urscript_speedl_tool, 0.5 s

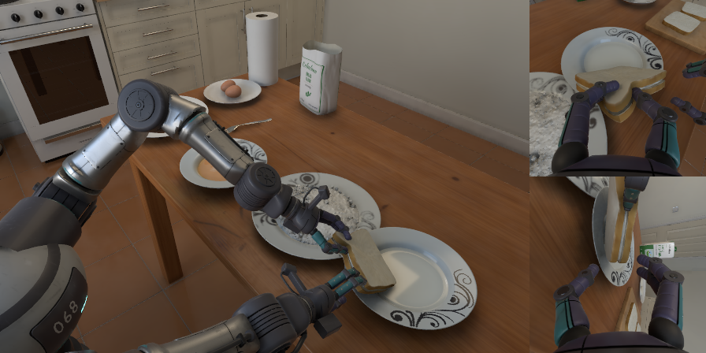R 117 477 347, 74 36 57, 39 -92 8, 40, tips 0 -26 96, 8 25 97, -8 25 97. L 122 465 436, 83 51 -22, -26 1 -97, 19, tips 0 19 95, 8 -4 94, -8 -18 97. Camera 559, -1 60 80, 100 2 0

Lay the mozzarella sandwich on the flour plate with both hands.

speedl(in_tool([0.010, 0.010, 0.069, 0.00, -0.03, 0.01]), a=5) # right
rq_move(133) # right
set_thumb([0.000, 0.000, 0.000]) # right
set_index([0.000, 0.000, 0.000]) # right
set_middle([0.000, 0.000, 0.000]) # right
speedl(in_tool([0.004, 0.003, -0.018, -0.01, 0.02, -0.01]), a=5) # left
rq_move(241) # left
set_thumb([0.000, 0.004, 0.002]) # left
set_index([0.000, -0.003, 0.002]) # left
set_middle([0.000, -0.003, 0.001]) # left
